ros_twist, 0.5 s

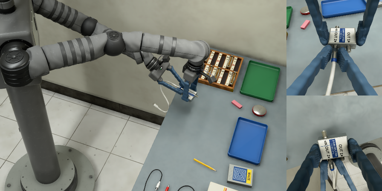R 718 -220 925, -3 3 -100, -71 -70 0, 54. L 701 -182 910, 68 -54 -51, -70 -67 -23, 10. Camera 243 -1366 2241, 15 66 -74, 98 -21 2

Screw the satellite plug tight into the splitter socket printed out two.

right_twist: {linear: {x: 0.000, y: 0.000, z: 0.000}, angular: {x: 0.00, y: 0.00, z: 0.00}}
right_gripper: {position: 0.044}
left_twist: {linear: {x: 0.002, y: 0.003, z: 0.004}, angular: {x: 0.90, y: -0.95, z: -0.04}}
left_gripper: {position: 0.007}
